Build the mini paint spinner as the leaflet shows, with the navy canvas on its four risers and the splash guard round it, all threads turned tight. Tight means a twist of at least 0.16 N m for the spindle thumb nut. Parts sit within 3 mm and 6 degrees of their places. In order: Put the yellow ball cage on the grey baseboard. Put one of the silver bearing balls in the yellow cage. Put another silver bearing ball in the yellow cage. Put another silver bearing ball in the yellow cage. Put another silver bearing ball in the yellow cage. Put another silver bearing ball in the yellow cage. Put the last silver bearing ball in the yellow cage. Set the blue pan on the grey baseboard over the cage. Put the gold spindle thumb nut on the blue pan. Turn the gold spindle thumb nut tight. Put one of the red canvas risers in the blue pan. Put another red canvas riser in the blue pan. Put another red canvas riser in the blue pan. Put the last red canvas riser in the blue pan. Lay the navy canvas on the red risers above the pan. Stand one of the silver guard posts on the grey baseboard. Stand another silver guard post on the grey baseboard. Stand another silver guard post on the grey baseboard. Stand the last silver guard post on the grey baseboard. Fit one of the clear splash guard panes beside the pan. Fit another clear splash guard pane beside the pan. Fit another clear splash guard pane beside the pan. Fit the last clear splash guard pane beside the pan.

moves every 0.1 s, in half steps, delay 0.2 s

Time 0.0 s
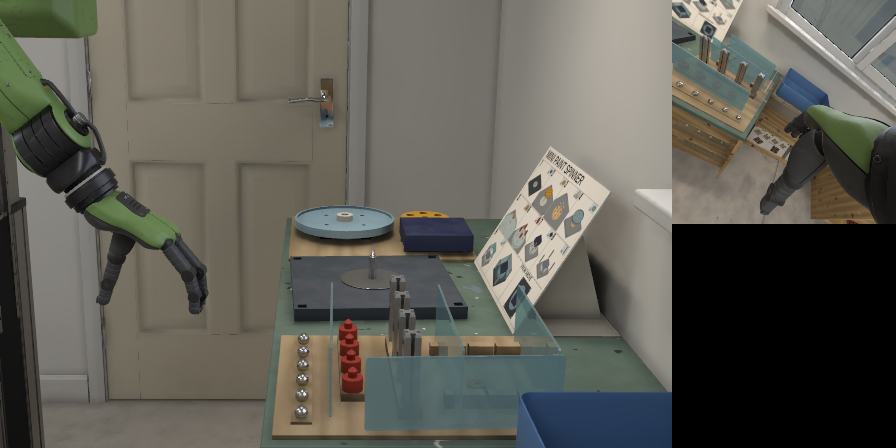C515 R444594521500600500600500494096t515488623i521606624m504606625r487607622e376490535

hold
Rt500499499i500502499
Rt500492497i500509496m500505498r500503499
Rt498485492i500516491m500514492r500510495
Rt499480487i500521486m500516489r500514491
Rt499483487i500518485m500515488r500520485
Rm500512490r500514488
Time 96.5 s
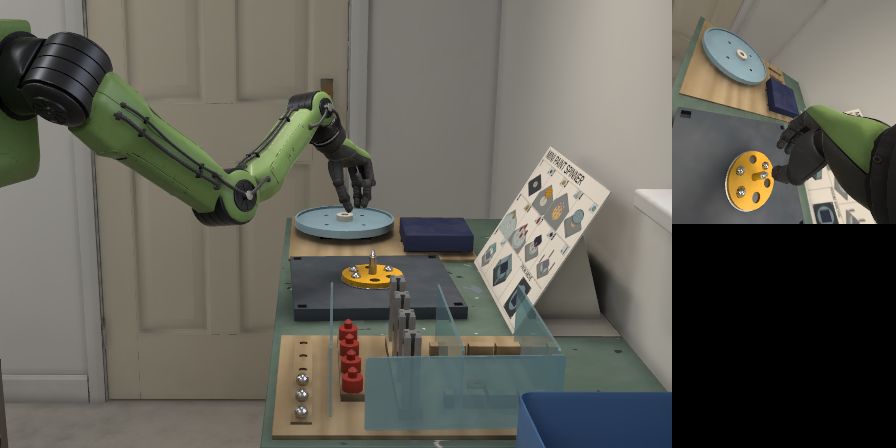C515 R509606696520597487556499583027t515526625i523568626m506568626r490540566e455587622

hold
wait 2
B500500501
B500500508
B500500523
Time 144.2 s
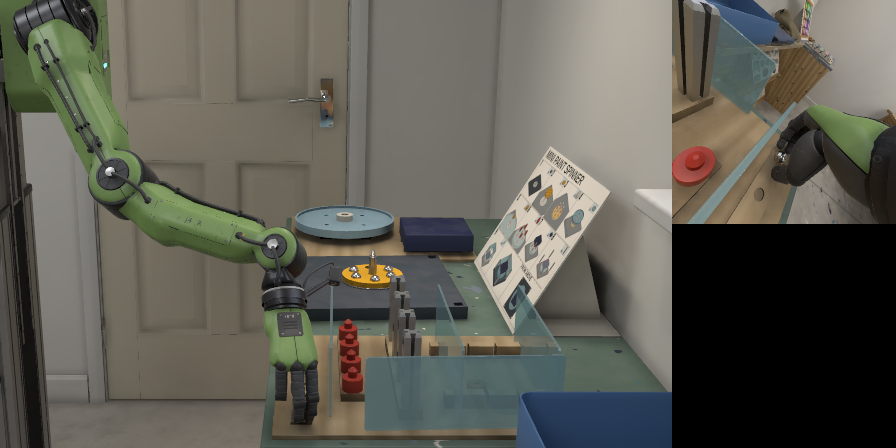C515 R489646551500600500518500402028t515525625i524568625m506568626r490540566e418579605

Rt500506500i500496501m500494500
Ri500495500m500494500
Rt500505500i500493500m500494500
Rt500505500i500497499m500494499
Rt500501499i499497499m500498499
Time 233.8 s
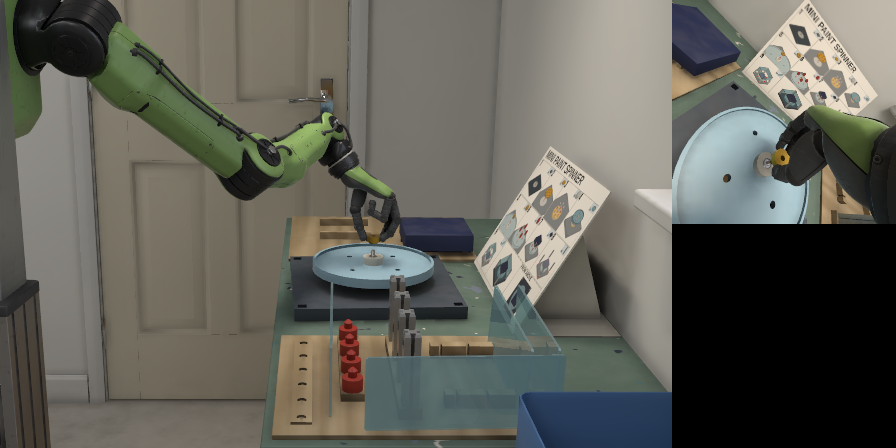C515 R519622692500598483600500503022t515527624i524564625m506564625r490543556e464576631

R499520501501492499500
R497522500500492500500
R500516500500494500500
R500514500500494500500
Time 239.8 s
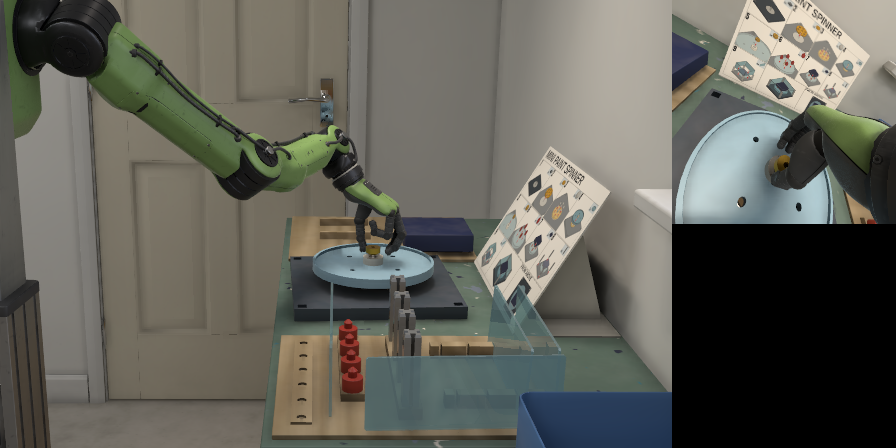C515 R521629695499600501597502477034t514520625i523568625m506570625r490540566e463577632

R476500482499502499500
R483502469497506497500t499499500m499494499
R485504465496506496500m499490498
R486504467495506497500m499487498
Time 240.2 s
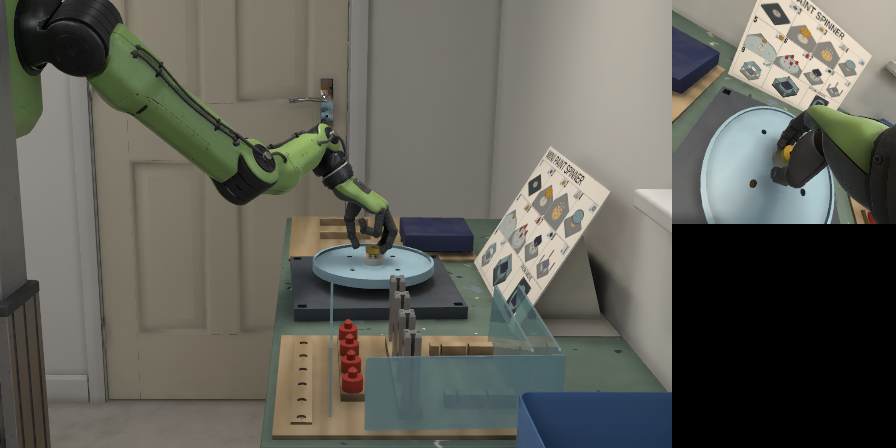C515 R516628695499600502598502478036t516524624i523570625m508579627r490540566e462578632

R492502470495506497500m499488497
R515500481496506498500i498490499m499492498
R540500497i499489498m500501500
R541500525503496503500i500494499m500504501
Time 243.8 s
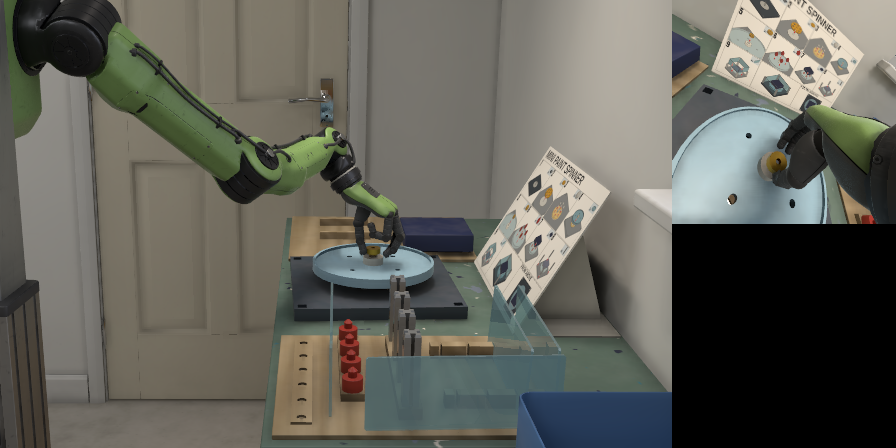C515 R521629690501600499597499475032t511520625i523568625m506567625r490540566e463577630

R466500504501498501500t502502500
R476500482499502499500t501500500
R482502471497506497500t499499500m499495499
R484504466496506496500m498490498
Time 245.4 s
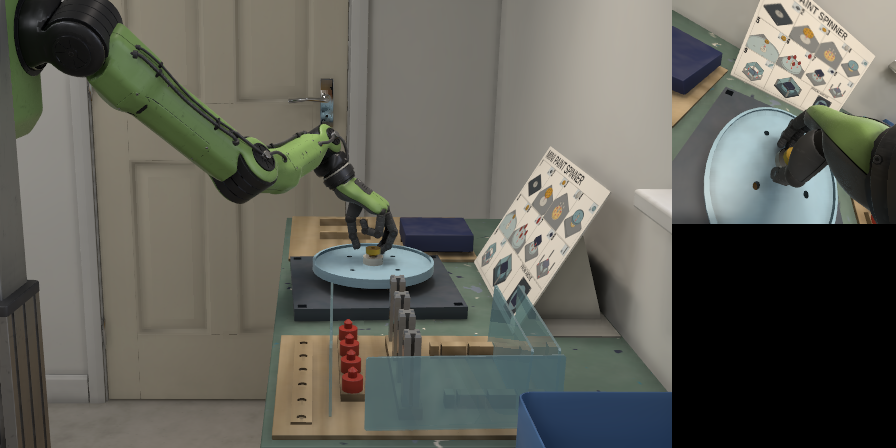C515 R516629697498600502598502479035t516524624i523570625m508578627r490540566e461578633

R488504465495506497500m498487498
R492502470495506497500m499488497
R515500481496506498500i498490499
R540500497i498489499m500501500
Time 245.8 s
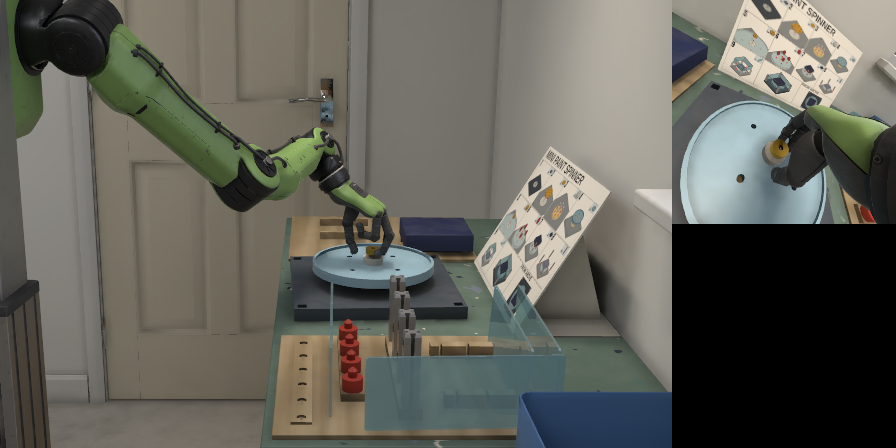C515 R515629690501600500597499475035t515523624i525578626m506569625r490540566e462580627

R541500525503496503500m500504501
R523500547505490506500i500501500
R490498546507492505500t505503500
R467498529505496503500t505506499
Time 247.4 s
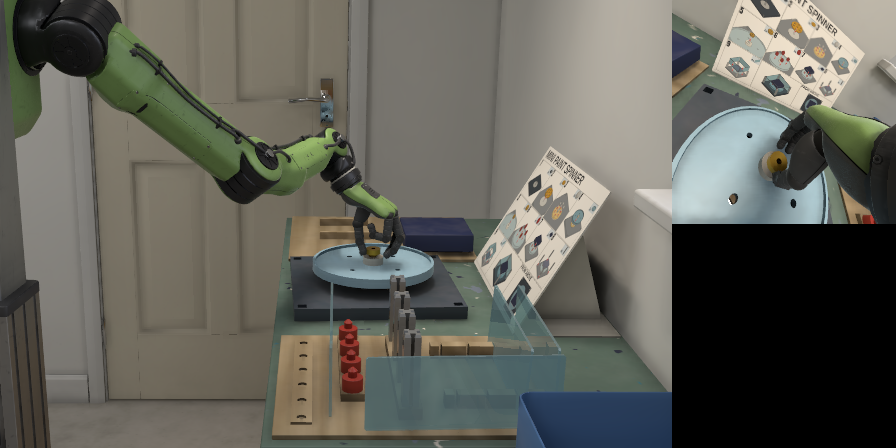C515 R521630692500600500597500476035t510518624i524567625m506569625r490540566e463578630

R463500503501498501500t502502500
R476500482499504499500
R483502469497506497500t499500500
R485504465495506497500m498490498
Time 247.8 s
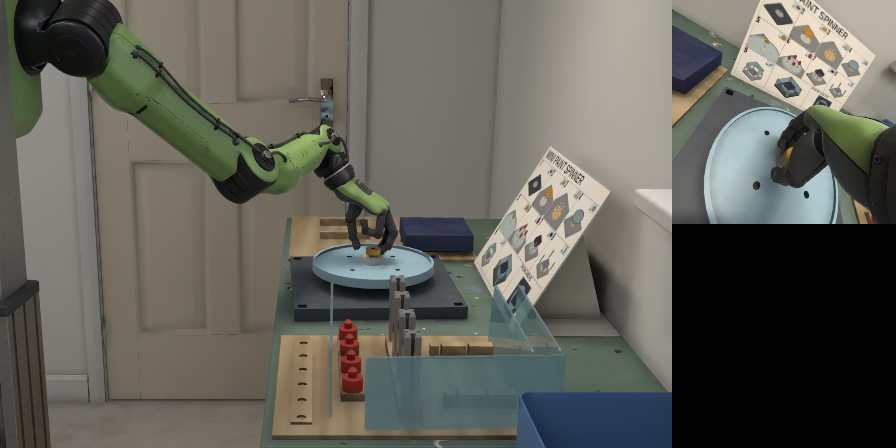C515 R516629697498600502598502479035t516524624i523570625m508577627r490540566e461578633

R486504467495506497500m498487498
R492502470495506497500m499488497
R515500481i498490499m500493498
R540500497i498489498m500501500
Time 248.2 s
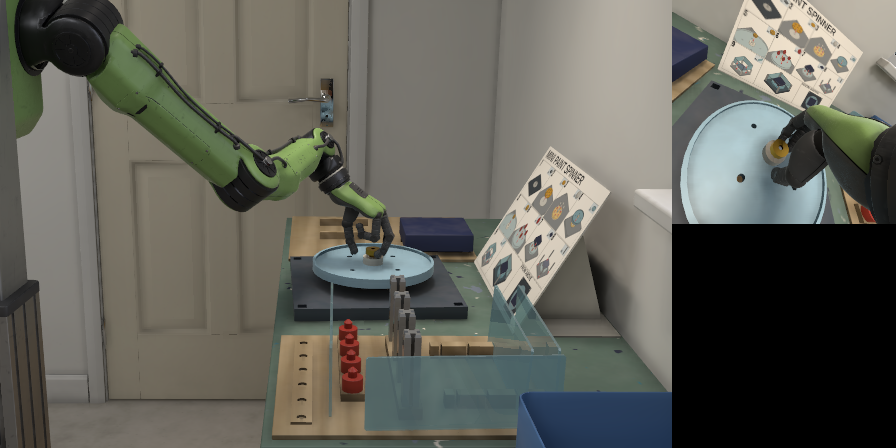C515 R515630690501600500597499475035t515523624i525578626m506569625r490540566e462580627

R541500525503498503500i499493499m500504501
R523500547507494507500i501500500m500505501
R492498545505492506500t505503500i501503501
R468498531504494504500t505506500
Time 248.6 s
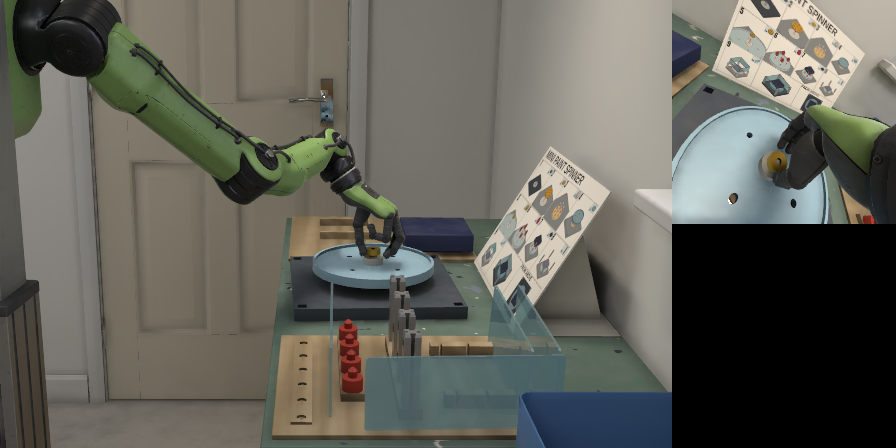C515 R521630690501600499597499475032t511520624i523567625m506568624r490540566e463578630

R471500515t502502500
Rt500501500
R496500498t499500500m500497500
R497500500500500500500m500495500
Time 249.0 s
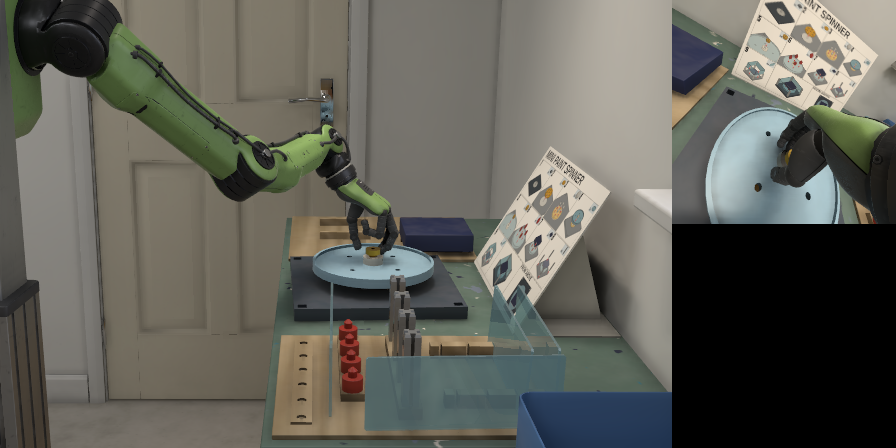C515 R517629698497600503598504479033t516524624i524570626m506574626r490540566e461578634

Rm500495499
R497500497m500494499
R489502488499502499500m500494498
R486502478497504497500m499493498
R485502468495506497500
R485502462495508497500m498488497
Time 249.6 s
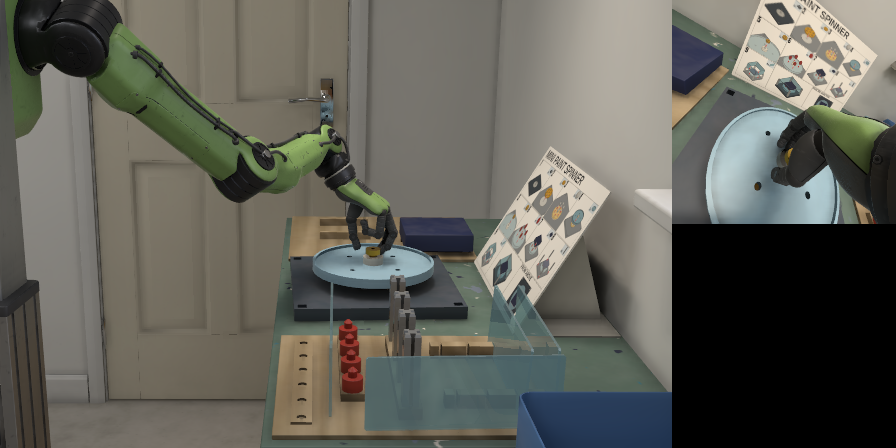C515 R516629697498600503598503479034t515524624i524570626m508575626r490540566e461578633

R487502464496508496500m498485497
R491502468495506497500i498494499m499486496
R514500482496504498500i498491499m499492498
R541500498i498490498m500503501
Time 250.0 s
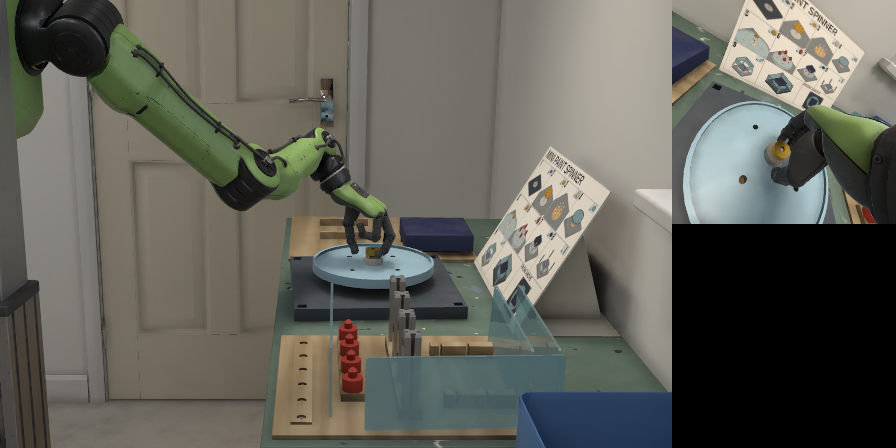C515 R515630691501600500597499475035t515524624i526578626m506570625r490540566e462580627

R541500525503496503500m501507502
R523500547505492506500i500501500
R490498546507492505500t505504500
R467498529505494503500
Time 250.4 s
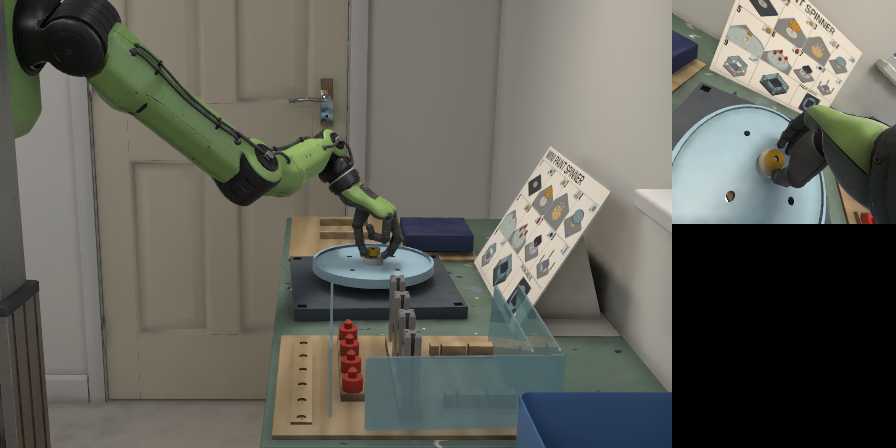C515 R521630690500600499597499475032t511520625i523568625m506567625r490540566e463578630

R464500502501498501500
R476500482499504499500
R483502469496506498500
R485504465495506497500m498490498
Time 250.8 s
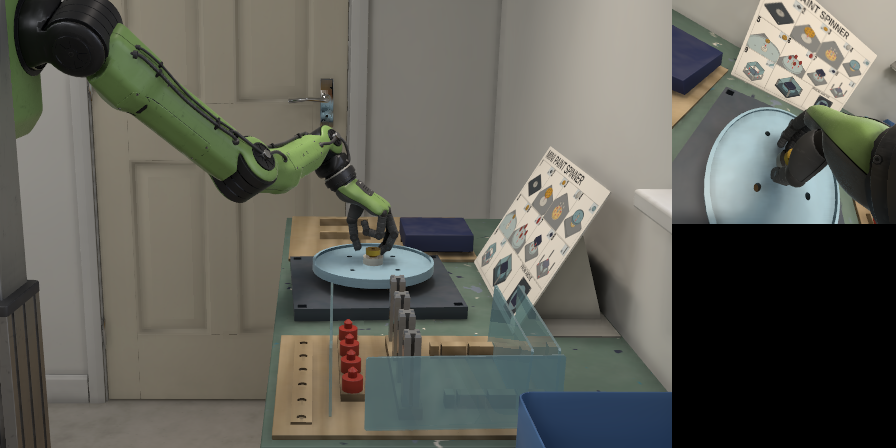C515 R517629697498600503598503479034t515524625i523570625m508575626r490540566e461578633

R486504467495506497500m497487498
R493502468495506497500t500499500i498494499m498487497
R515500478496506498500i497490499
R539498495i498489499m501500500
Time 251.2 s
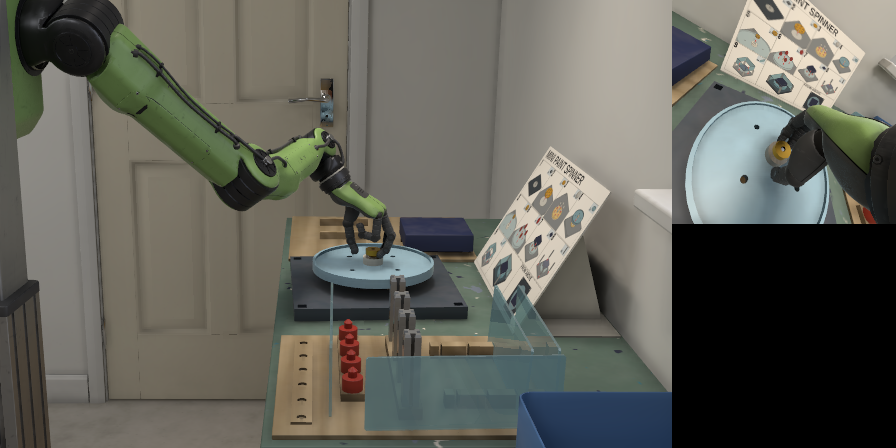C515 R515630691501600500597499476037t516524624i526578626m506573626r490540566e462580627

R541500525503496503500i499495499m501504501
R527502546505490506500i500501500
R509498532503484500500t503504500m500503501
R497496505498478494500t504507499
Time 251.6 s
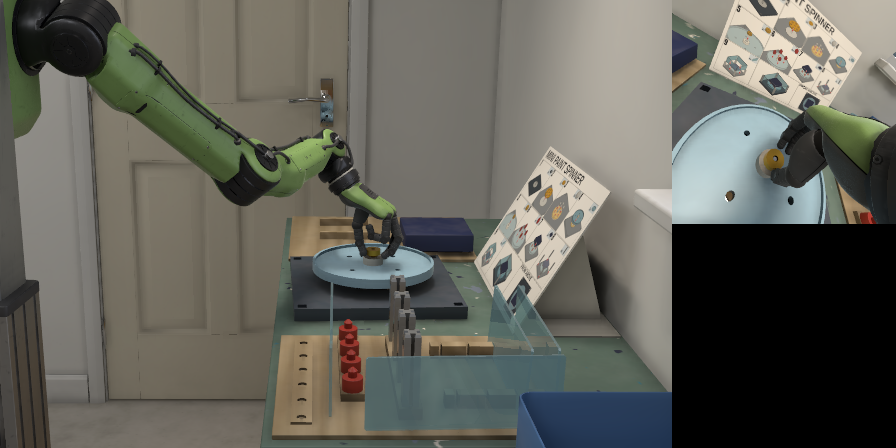C515 R521630690500600499597499475033t512519625i523567625m506567625r490540566e463578630

R489498491495474491500t502506499i501501500m500501500
R487498488495474491500t501505499
R484498491495476491500
R486500494495480494500t498504499
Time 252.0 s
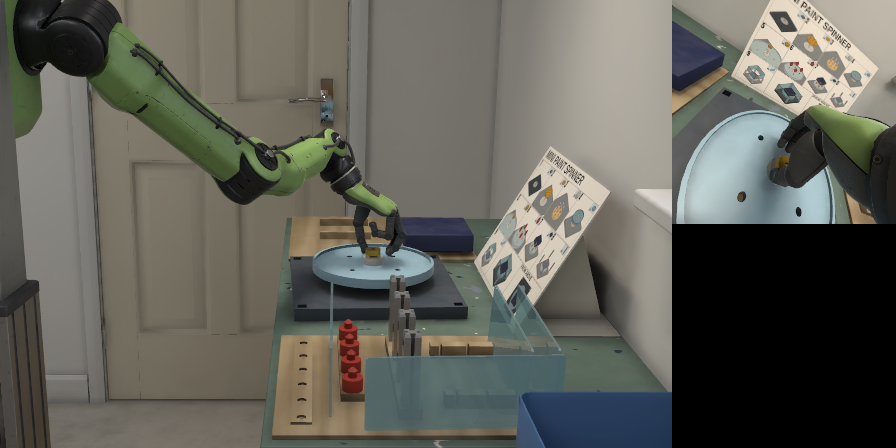C515 R521630694503600499599497490033t517522624i523570625m506570625r490540566e463578629

R492502497t497503500
hold
R499500501500498500500t498501500
R499500501t499500500
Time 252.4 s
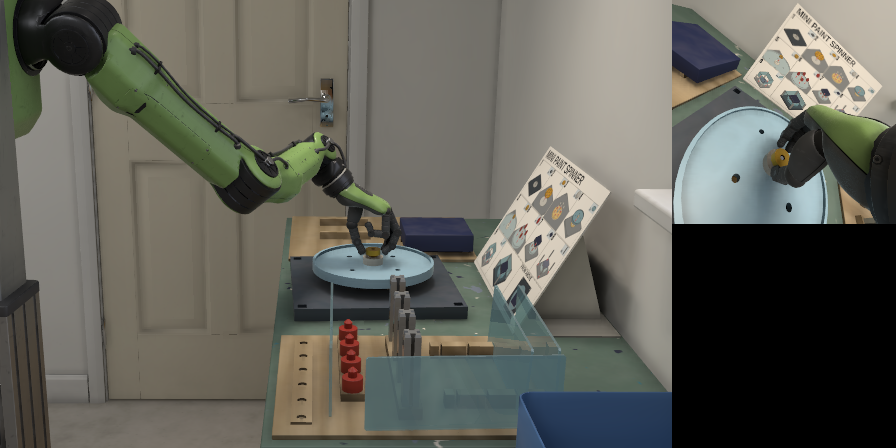C515 R519629692507600496600493504030t516525624i524570625m506570625r490540566e464580623

R499500501t499499500
Rt500503500i500497500m500496500
Rt501504500i500496500m500495500
Ri500496500m500495500
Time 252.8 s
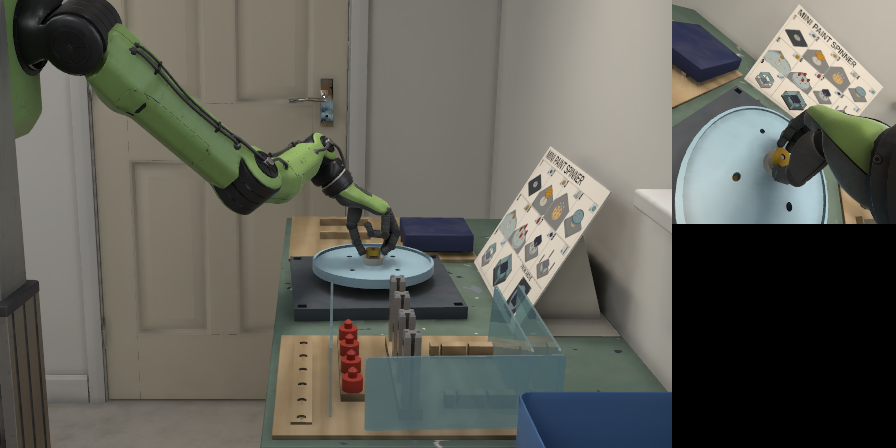C515 R518629692507600496600493505029t514526624i524570625m506570625r490540566e464580623

Rt501498500i500496500m500498500
Rt501507499m500496499r500500499
Rt503524492i498490497m499488495r500500498
Rt505539483i497483494m499482492r500500497
Ri497483494r500500497
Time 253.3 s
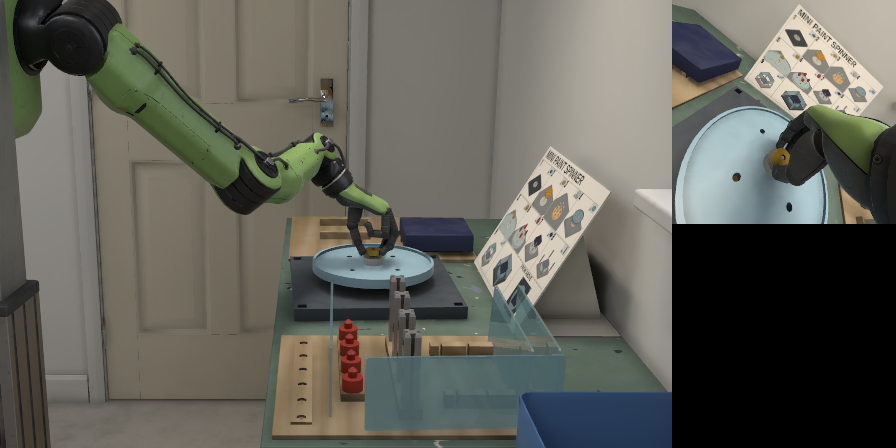C515 R518629692507600496600493505023t515528624i524566625m506566625r490540566e464580623

Rt505537483i497481493m500482492r500500497
Rr500500497
Rr500500497
R500498500t506538481i498480492m499481491r500500497
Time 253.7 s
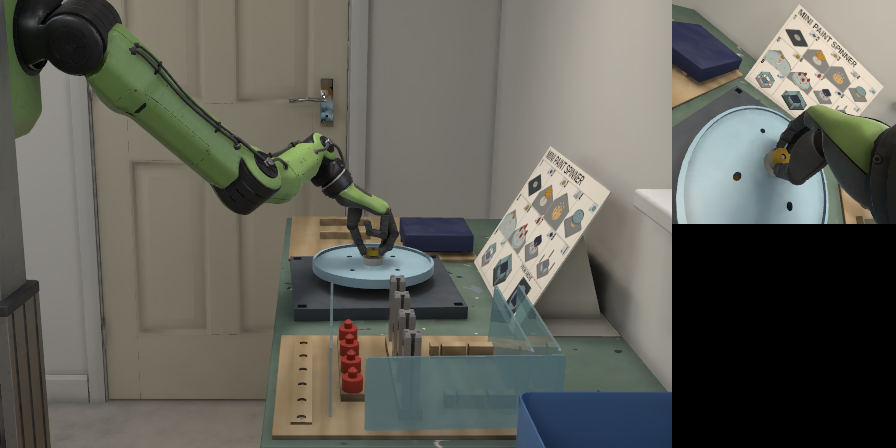C515 R518629692507600496600493505020t514530624i523565625m506565625r490540563e464580623

hold
R500498500500502500500t506539480i497479492m499480490r500501497
R501498499503512503500t506537483i496481494m499481492
R503498500504522504500t505533486i497484494m500483493
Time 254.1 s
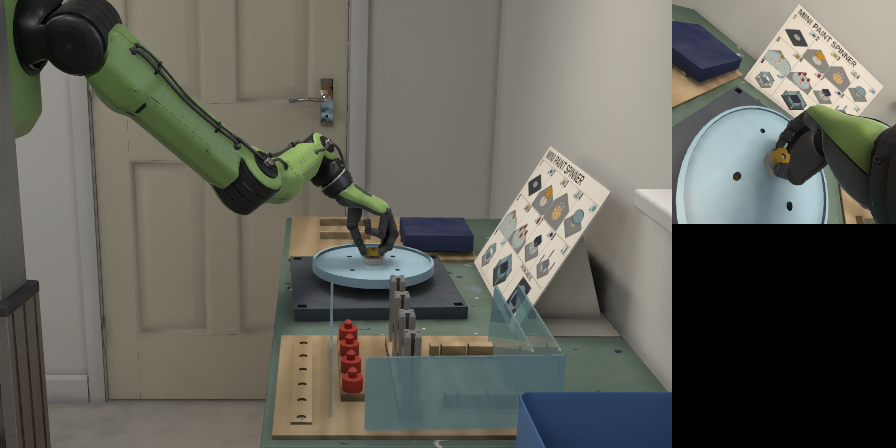C515 R518629692507600496600493505020t514530624i525565625m506565625r490540559e464580623

R501498499504526507500t506532486m500484493r500501499
R501498499504528507500t508537483i497482493m500482492
R501498499505528506500t509541479i496481492m499480490r500502499
R501498499505528506500t511542478i496480492m499479490
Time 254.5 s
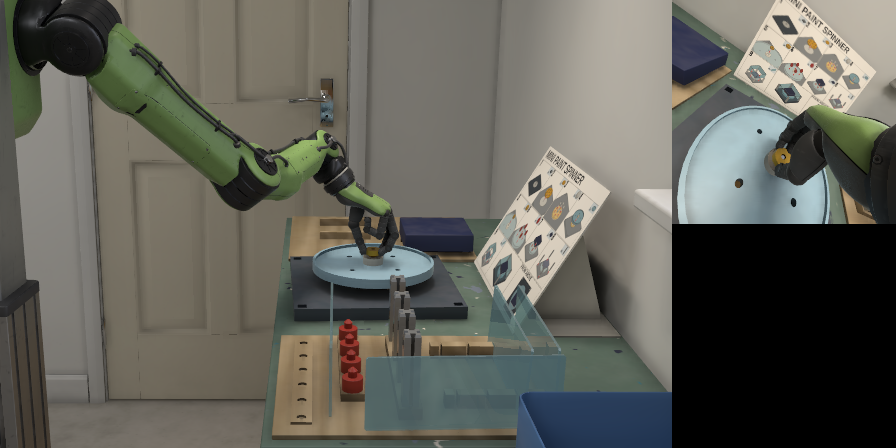C515 R518629692504600498600496491020t512530624i525564625m506565625r490541557e463579626

R500498497505528506500
R500498497504528504500
R500498497504528504500
R500498497504528504500t513543477
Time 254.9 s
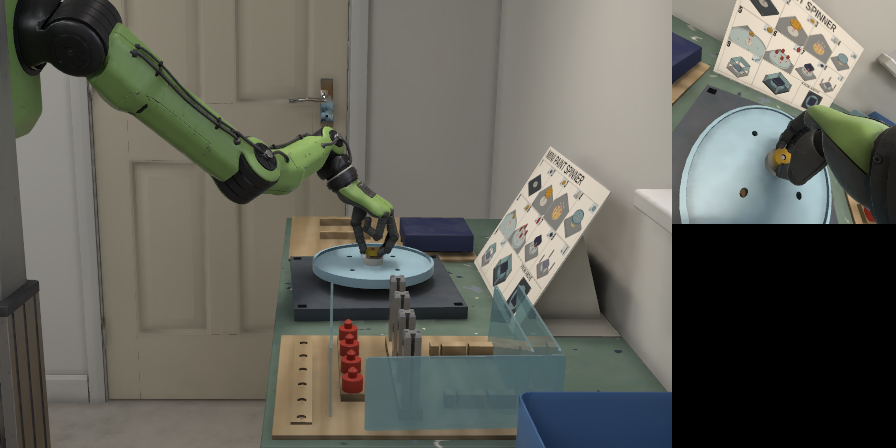C515 R519629692499600502595502469019t510530624i524563624m507565625r490543556e462578631

R499498499504530504500
R499498499504530504500t515543477i497482493
R499498499504530504500
R499498499504530504500
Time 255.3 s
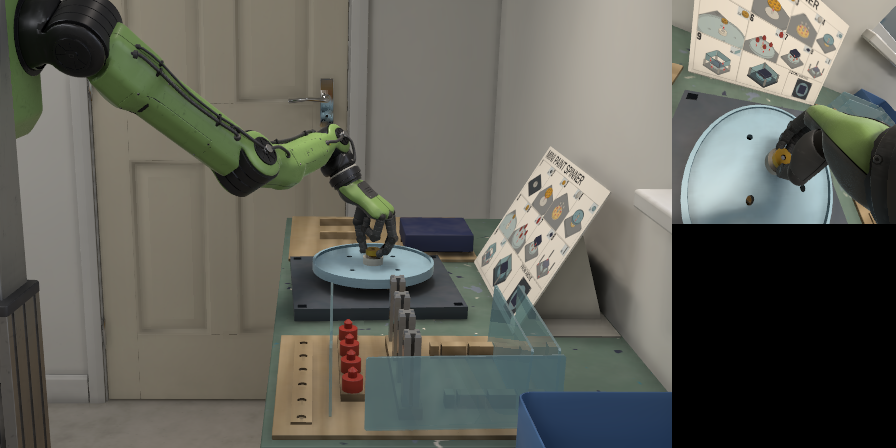C515 R519629692497600506587506450019t509530624i524563624m507565625r490543556e462576636

R499498499504526504500t517544476m498479490
R499498499503522503500
R499498499501516504500
R499498501
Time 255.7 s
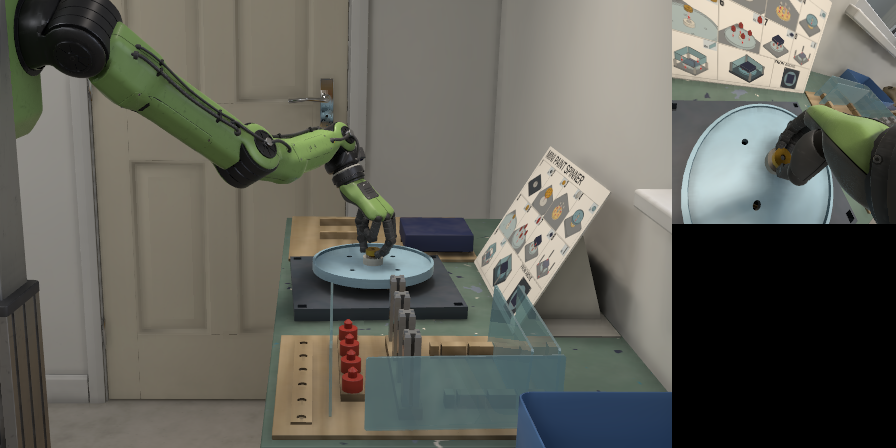C515 R519629692496599509576509435019t509530624i524562624m508565624r490543556e462573640

Rt519544476i496482493m496479490
hold
Rt516535486i497486495m497483493
Rt506513497i499495499m500494498
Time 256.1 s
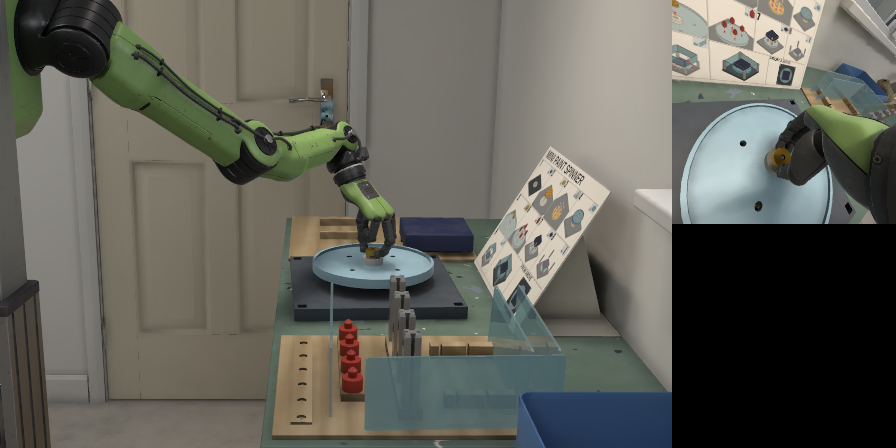C515 R519630692495599510573510432019t509530624i525562624m509565624r490543556e462572642

Rt500499500i500501500m501501500
Rt500498500i500502500m501502500
Rt500498500i500503500m501503500
Rt501497500i500504500m502504500
Rt504493500i499507500m500506500r500498504
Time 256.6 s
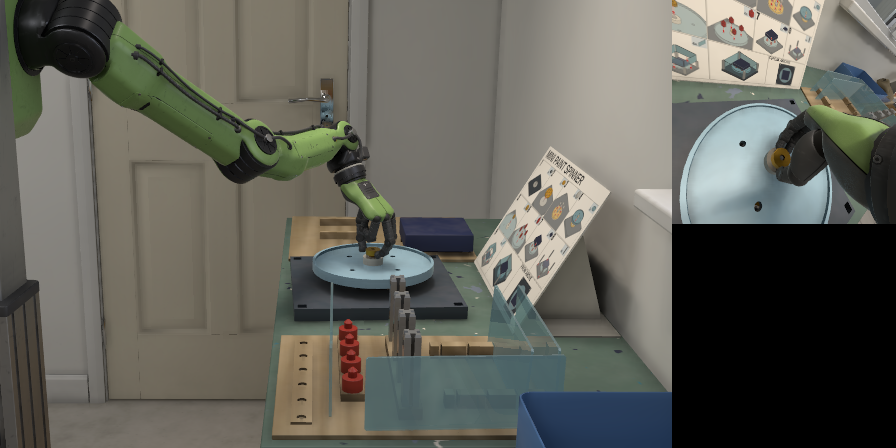C515 R519629692495599510572510432024t508527624i525565625m508567625r490543556e462572642

Rt505496500i499507500m499504500r500499505
Rt505499500i499502500m498500500r500499505
Rr500499506
Rm499498500
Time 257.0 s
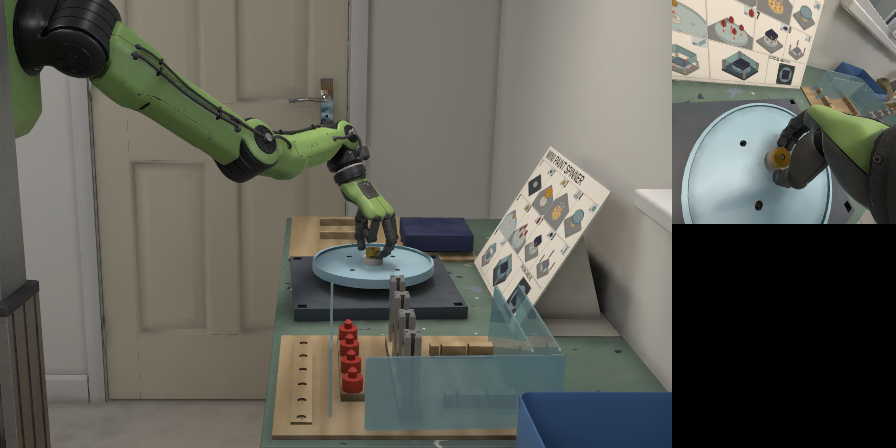C515 R519629692495599510572511431035t511522624i524571625m508572625r490542559e462572643

Rt501501500r500499504
hold
hold
hold
R503500500500488497500
